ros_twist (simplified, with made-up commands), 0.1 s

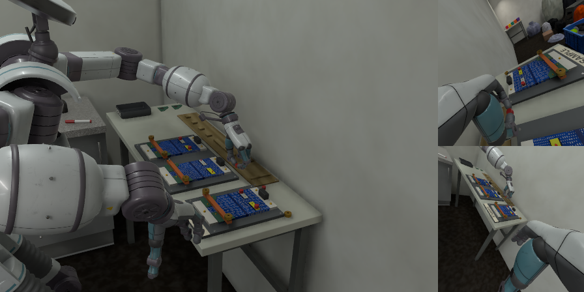R 297 -532 195, 0 0 -100, 83 56 1, 119, tips 21 -14 152, 30 130 154, 6 130 155. L 746 13 52, 2 -3 -100, -24 97 -4, 2, tips 24 -41 133, 27 -73 135, 9 -55 82. Base. Camera 41 -1286 824, 39 82 -42, 91 -42 2

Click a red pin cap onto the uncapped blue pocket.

right_twist: {linear: {x: 0.000, y: 0.000, z: 0.000}, angular: {x: 0.00, y: 0.00, z: 0.00}}
right_gripper: {position: 0.119}
right_thumb: {thumb_x: 0.000, thumb_y: 0.000, thumb_z: 0.000}
right_index: {index_x: 0.000, index_y: 0.000, index_z: 0.000}
right_middle: {middle_x: 0.000, middle_y: 0.000, middle_z: 0.000}
left_twist: {linear: {x: -0.082, y: 0.195, z: -0.001}, angular: {x: -0.01, y: 0.01, z: -0.07}}
left_gripper: {position: 0.000}
left_thumb: {thumb_x: 0.000, thumb_y: 0.000, thumb_z: 0.000}
left_index: {index_x: 0.000, index_y: 0.000, index_z: 0.000}
left_middle: {middle_x: 0.000, middle_y: 0.000, middle_z: 0.000}
cmd_vel: {linear: {x: 0.000, y: 0.000}, angular: {z: 0.00}}
